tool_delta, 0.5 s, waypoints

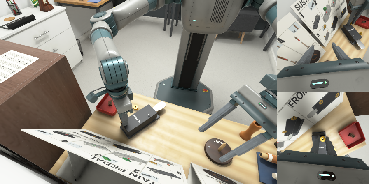R -77 521 333, 0 100 1, -40 0 92, 24. L 197 407 180, -61 76 -21, -33 -1 94, 80. Base. Camera 590, -2 73 68, 100 3 0

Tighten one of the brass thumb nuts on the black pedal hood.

R500500500501499626476 L500500500 B500500500
